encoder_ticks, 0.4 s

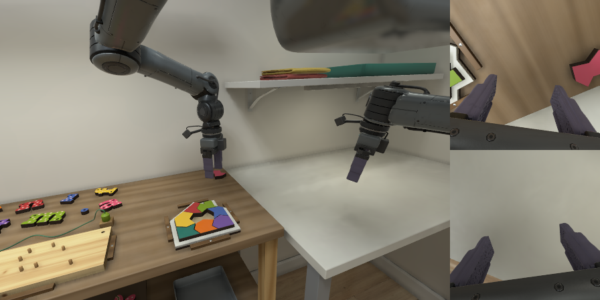R joints -39 2 -10 139 61 -90 93, 214 -245 98, 17 12 -98, 57 -82 0, 94. L joints 70 25 -97 85 -73 -16 20, 462 125 76, -1 0 -100, 78 -63 -1, 77. Torso joints 500. Base. Camera -221 325 365, 90 -32 -29, -35 -94 -4
1606,2069,1932,3634,2744,1019,3101,94,2842,2338,945,3021,1218,1861,2272,77,500,0,0,2048

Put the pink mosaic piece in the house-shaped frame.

1606,2069,1932,3634,2744,1017,3100,94,2839,2221,981,2768,1216,1895,2376,77,500,0,0,2048
